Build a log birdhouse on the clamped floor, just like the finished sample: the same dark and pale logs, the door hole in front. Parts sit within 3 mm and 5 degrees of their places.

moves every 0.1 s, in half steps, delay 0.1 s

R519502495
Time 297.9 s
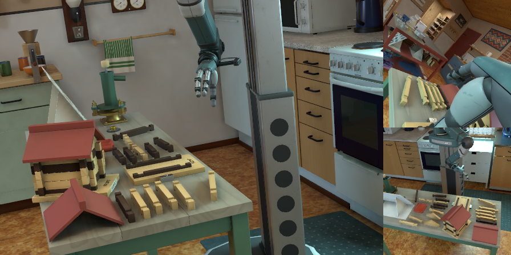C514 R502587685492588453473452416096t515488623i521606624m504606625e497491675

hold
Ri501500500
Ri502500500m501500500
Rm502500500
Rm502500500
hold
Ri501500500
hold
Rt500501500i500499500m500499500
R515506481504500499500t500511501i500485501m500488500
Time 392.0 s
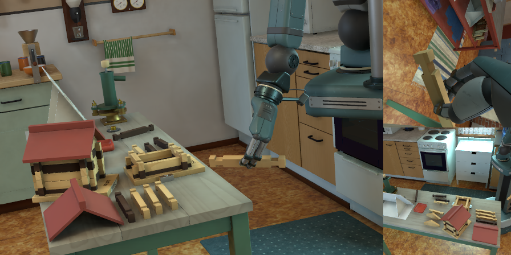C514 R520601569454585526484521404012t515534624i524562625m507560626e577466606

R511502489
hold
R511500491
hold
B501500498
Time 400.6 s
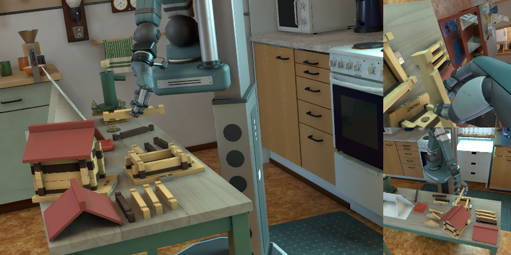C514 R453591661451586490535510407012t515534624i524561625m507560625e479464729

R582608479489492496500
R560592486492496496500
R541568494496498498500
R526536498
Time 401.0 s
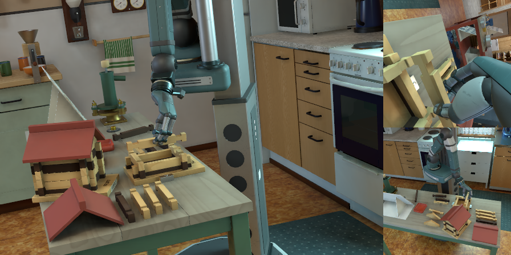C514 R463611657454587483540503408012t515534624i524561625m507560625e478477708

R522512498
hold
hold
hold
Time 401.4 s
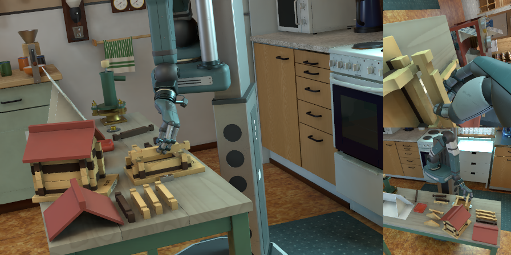C514 R464614657454587482540502409012t515534624i524561625m507560625e479479707

hold
R517502499
R518502501
hold
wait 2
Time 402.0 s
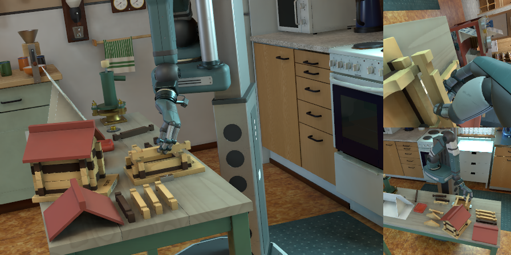C514 R465614657455587482541502409012t515534624i524561625m507560625e479479707

R513504500498500501500
R510506500497502502500
R512508499
R514510499
R517512499
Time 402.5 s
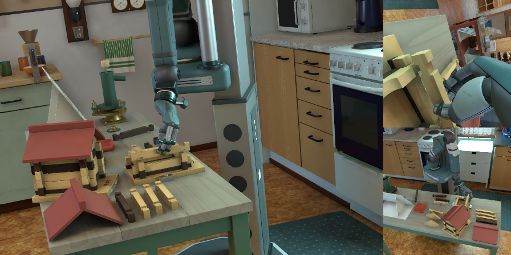C514 R464615657454587481540501408012t515534624i524561625m507560625e478480705

R517512499
R516512498
R514512499
R514512499
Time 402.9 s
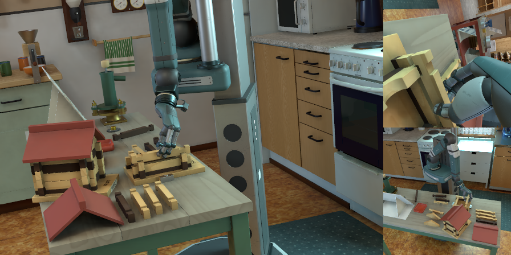C514 R464618657454587481540501408012t515534624i524561625m507560625e478482703

R516510498
hold
hold
Rt501508498i499497499m500496499
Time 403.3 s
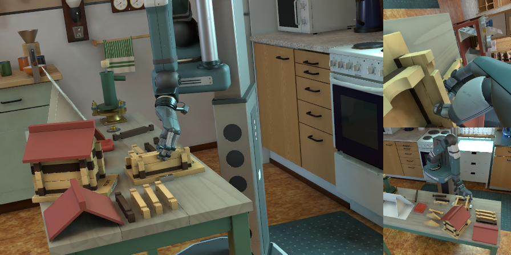C514 R464619657454587481540501408012t515534624i524561625m507560625e477483702

Rt500503500i500499500m500499500
Rt500499500i500501500m500501500
Rt500497500i500503500m500503500
Rt500495500i500505500m500505500
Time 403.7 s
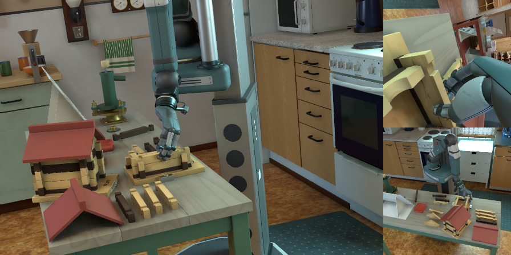C514 R464619657454587481540501408014t515532625i524562625m507560626e477483702

Rt500493499i500507500m500507499
Rt500496500i500503501m500505500
Ri500501500
hold
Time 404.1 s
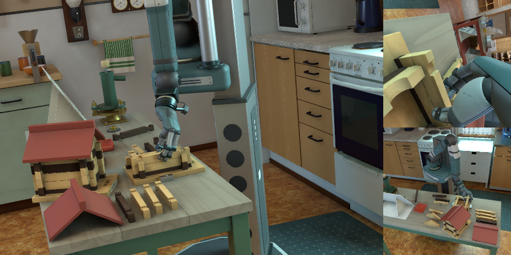C514 R464619657454587481540501408026t515526624i524568626m507567625e477483702

R516500501
R516494501
R513470500
R506444501500504500500
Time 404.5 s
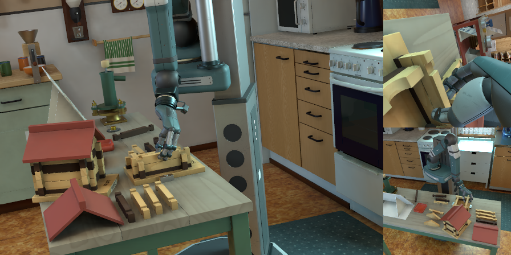C514 R464616657454587481540501408026t515526625i524567625m507567625e478481704

R473428511502518496500
R439426522504532489500
R411436536505544486500
R394448547503552485500
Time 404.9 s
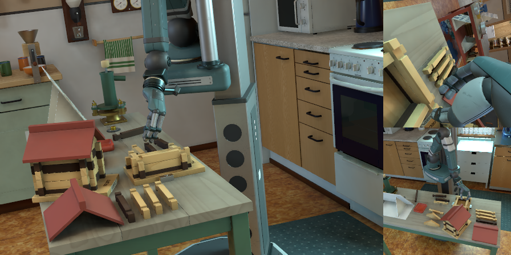C514 R450602662457590492521501402026t515526625i524567625m507567625e475469721

R389458556503556485500
R388466564502556483500
R392480573501556484500
R404496575502552486500
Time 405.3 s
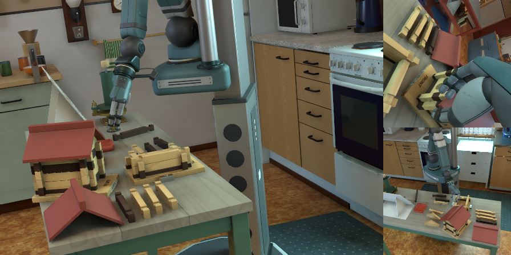C514 R427595676470595507481502402026t515526625i524567625m507567625e469464734

R430522560501540492500
R459540539501526494500
R482532519
R498512507
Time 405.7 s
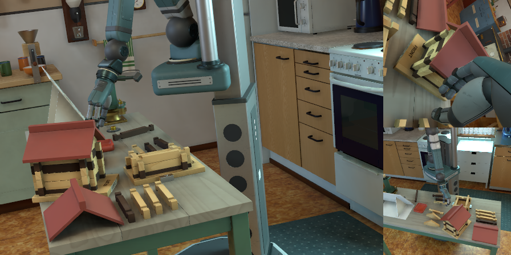C514 R416600685478597513462504407026t515526625i524567625m507567625e462466734

R506502501
hold
B500500499
B497500495
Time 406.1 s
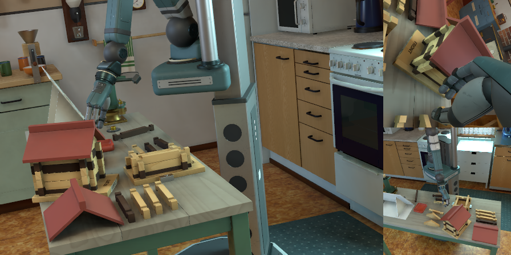C514 R415600686477596513462504408026t515526625i524567625m507567625e461467734

R511500494 B492500486
B486500476
R512500493 B480501465
B474501455
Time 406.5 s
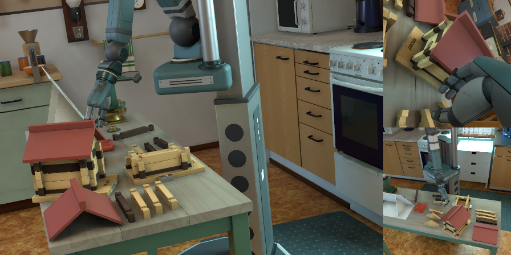C514 R415600691478597515456504410026t515526625i524567625m507567625e465467735

B469501448
R514500489501502502500 B465502441
B460502432
B457503427
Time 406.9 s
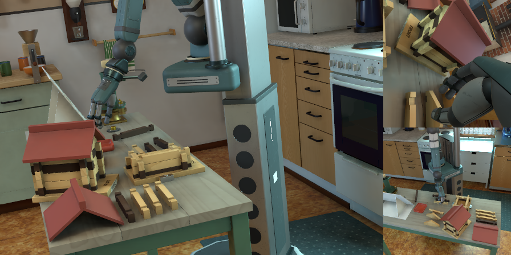C514 R419600703481597518441504419026t515526625i524567625m507567625e475467738

R512502486 B455503423
B453503420
R507502487 B451504419
B451504416
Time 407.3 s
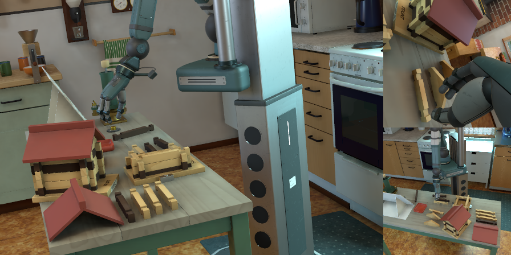C514 R427600717486596522424504435026t515526625i524567625m507567625e489467739

B450504415
B452504420
B455503423
R517492499500500503500 B456503428
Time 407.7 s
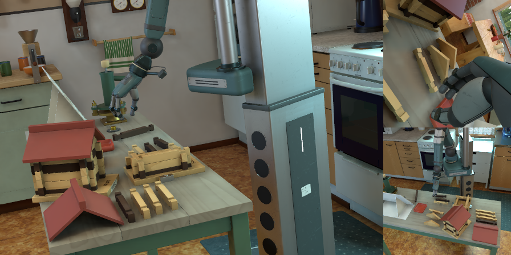C514 R438600729492596526411504455026t515526625i524567625m507567625e506466737

R502498506 B459503434
B463502439
B468502446
B473501455
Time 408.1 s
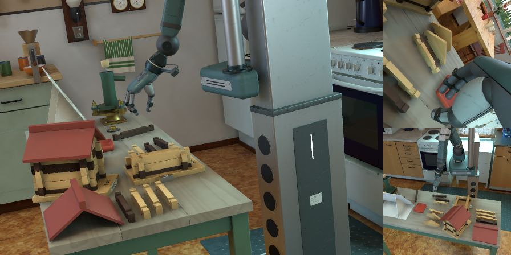C514 R449600735496596527404504473026t515526625i524567625m507567625e516466731

B479501463
B484501472
R503502518 B490501482
R505500514
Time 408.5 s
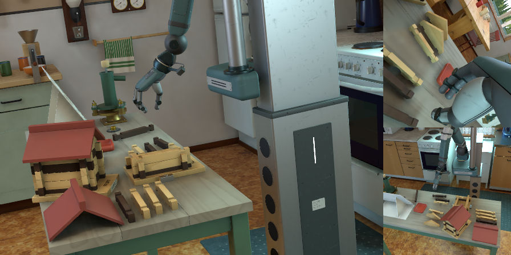C514 R454600738499596527402504481026t515526625i524567625m507567625e521466729

B496501505
B492500515
B486500525
R506500511 B480500535
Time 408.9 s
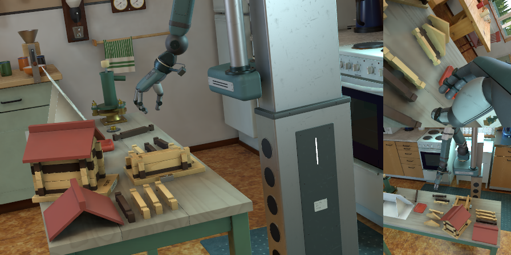C514 R454600731498596527403504478026t515526625i524567625m507567625e522466724

B474499545
B468499555
R504500515500498500500 B464498562
R504500515 B460498569
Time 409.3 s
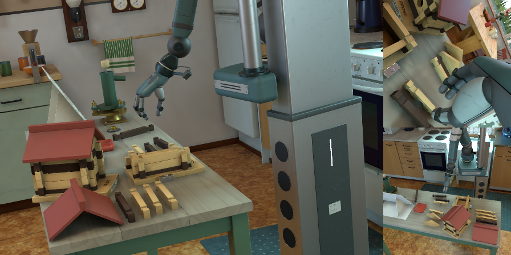C514 R457600704494596526407504464026t515526625i524567625m507567625e525466706

B457497578
B454497580
B452496583
B451496584
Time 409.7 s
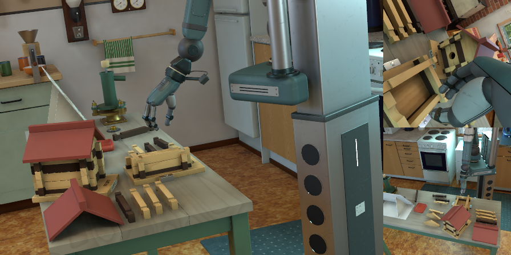C514 R470600663488596524418504443026t515526625i524567625m507567625e536465680

R503502500 B451496584
B451496583
B452496580
B455497576
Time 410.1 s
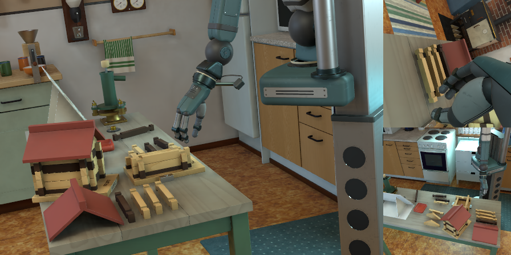C514 R493600623483596520434504425026t515526625i524567625m507567625e554466656

B457497572
B461497567
B464497560
R504500502 B470498549
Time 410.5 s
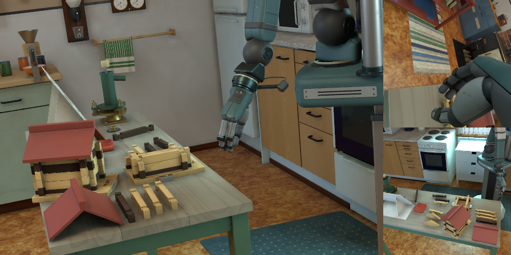C514 R520600595479596517451504413026t515526625i524567625m507567625e572466639

B475498540
B481499531
B487499521
B492499511
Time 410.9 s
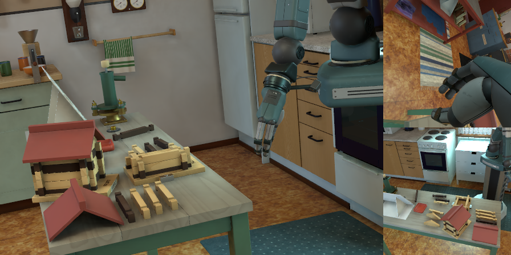C514 R535599585477596514459504409026t515526625i524567625m507567625e582466632

R492506496
hold
hold
hold
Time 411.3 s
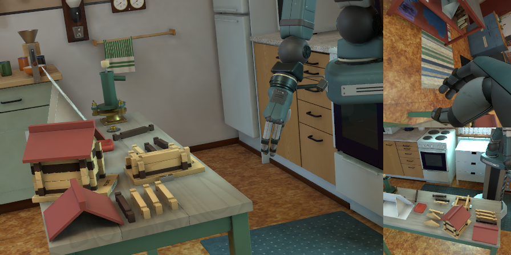C514 R535601583478596515460505409026t515526625i524567625m507567625e581467630

hold
hold
hold
hold
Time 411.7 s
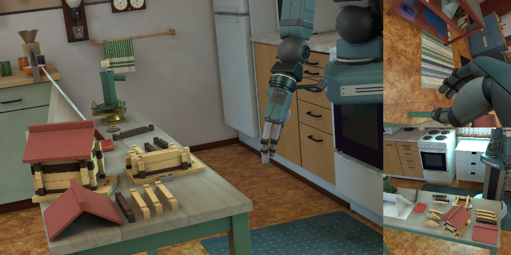C514 R535600583477596514460504408026t515526625i524567625m507567625e581467630

hold
hold
R470510503496512498500 B500500500
R435522505492524499500
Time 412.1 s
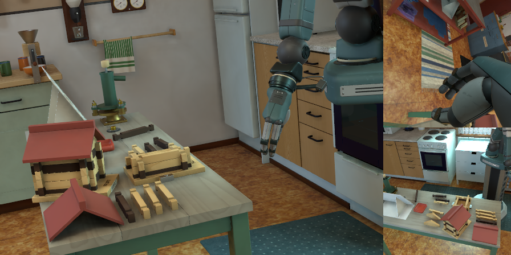C514 R533601583478597514457503410026t515526625i524567625m507567625e579468630

R403532512486534498500
R383538522484540499500
R375540534483542498500
R374538543482542499500
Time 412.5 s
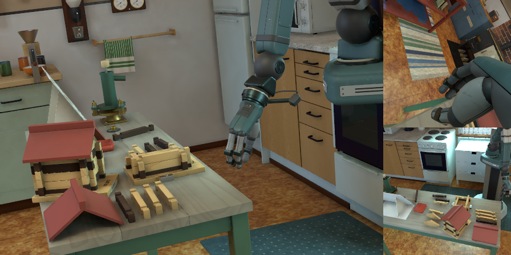C514 R511608586484598509434496425026t515526625i524567625m507567625e565477628

R374538550483542501500
R376538559483540501500
R382536566482538503500
R390534567482536503500
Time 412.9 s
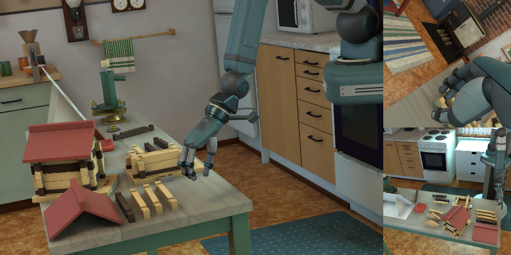C514 R485616596486599501415489448026t515526625i524567625m507567625e550488631

R411528562487530503500
R435520550490522503500
R465510533
R488502517497504502500
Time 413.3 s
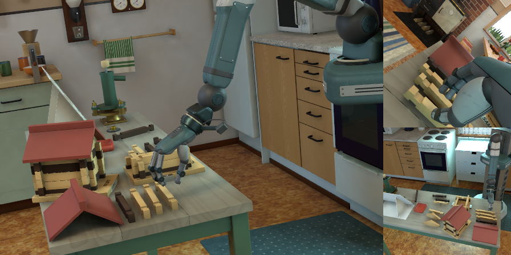C514 R471621605485599496408484464026t515526625i524567625m507567625e543495635

hold
hold
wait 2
R501502504
R496500505500500500500
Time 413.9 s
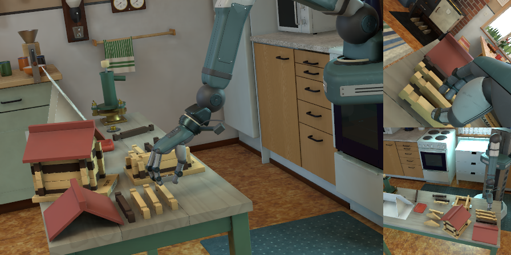C514 R470621606484599496408484465026t515526625i524567625m507567625e542495636

R492500506
R492500506
hold
R499500506
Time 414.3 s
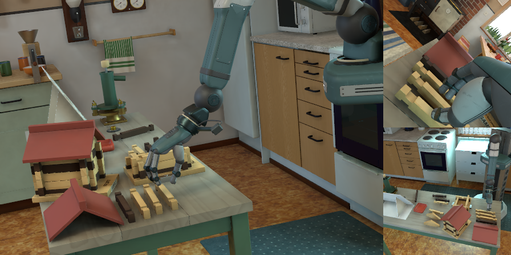C514 R469621606484599496408484465026t515526625i524567625m507567625e542496636

hold
hold
R507528502500498500500t500502500i500498501m500498500
R511552501t501506499i500499500m500498499
R508548507t500502500i500498500m500498500
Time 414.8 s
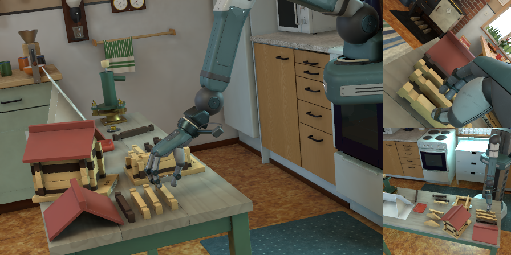C514 R470626606484599497408484464023t515528625i524566626m507566625e540500635

R499528516501500502500
R497516522t500499500
R494510525501500502500
R494510525503500500500
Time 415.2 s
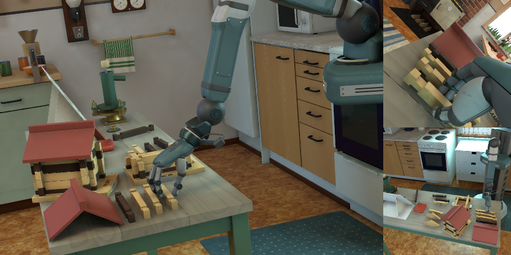C514 R469631609484599498408484465021t515529624i524565625m507565625e538503636

R494508525503500500500t500505500i500495500m500495500
hold
R500504510t500505500i500495500m500495500
Rt500500499i500499500m500495500
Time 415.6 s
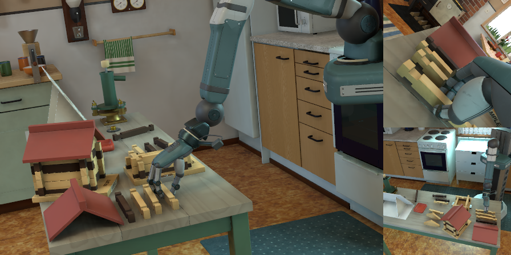C514 R468631612483599500408484465014t515532625i524561626m507561626e537504637

Rt500503499i500498499m500499499
Rt500507498i499497499m499498498
Rt501512497i499495499m499497498
Rm499496498
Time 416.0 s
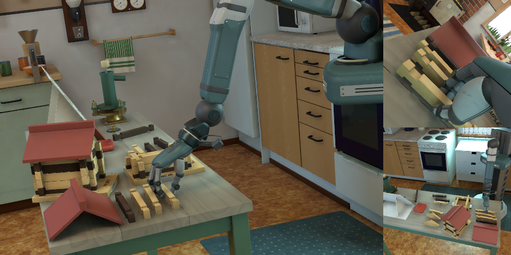C514 R468632612483599500408484465012t515533624i523561625m506560625e537504637

Rm500495498
Ri499495498
hold
hold
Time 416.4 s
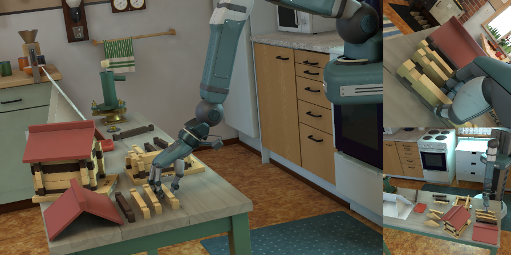C514 R468632612483599500408484465012t515533624i523560625m506560625e537504637

R504474512494506499500
R512450521487516500500
R526444540473532498500
R539454556461546495500
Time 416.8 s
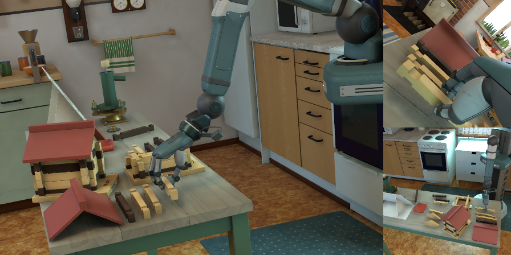C514 R471623616484598491404482478012t515533624i523560625m506560625e540496640

R543462565454552496500
R546468566451554495500
R550472565449554496500
R552478564450552498500
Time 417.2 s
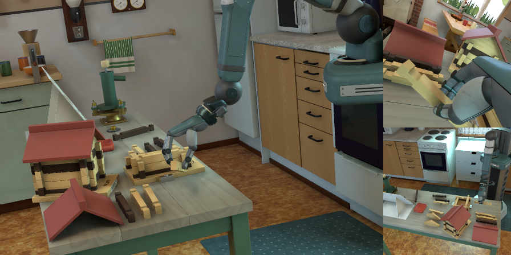C514 R480616627478591465404485523012t515533624i523560625m506560625e544489647

R551486559452550497500
R545496551456544499500
R532512538467532500500
R521528524480520500500
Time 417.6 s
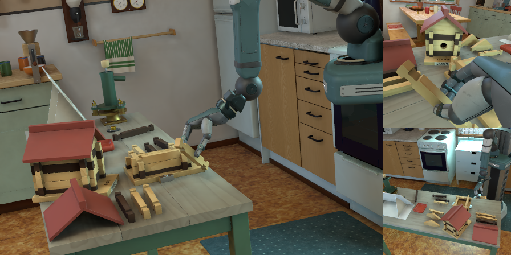C514 R489614636465577447416499554012t515533624i523560625m506560625e543489652

R504536505489508499500
R490538490494502499500
R487538483496498501500
R487536483
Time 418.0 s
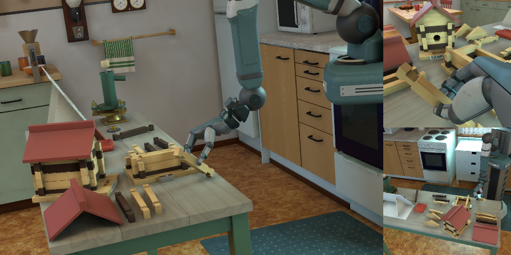C514 R488621634463574444418502557012t515533624i523560625m506560625e538497650

R489534486497498500500
R490536487
R494536492497498500500
R495534496
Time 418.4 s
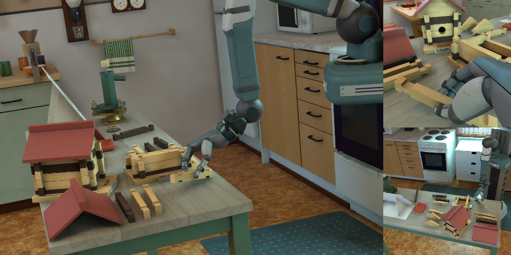C514 R485629630464573442417504556012t515533624i523560625m506560625e534504648

R497524500
R501508504
R507480515499502498500
R513456530499506496500
